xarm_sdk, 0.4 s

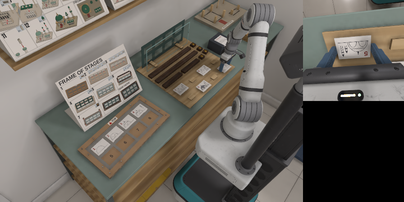R 373 -390 30, 0 0 -100, 0 100 0, 81. Base. Camera -80 797 1129, 42 -46 -78, -72 -69 2
arm.set_servo_cartesian([372.8, -389.6, 30.5, -179.8, 0.1, -180.0])
arm.set_gripper_position(629)
base.move(0.0, 0.0, 0.0)

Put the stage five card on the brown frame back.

arm.set_servo_cartesian([373.0, -385.0, 45.7, -179.8, 0.1, -180.0])
arm.set_gripper_position(581)
base.move(-0.1, 0.0, 0.0)
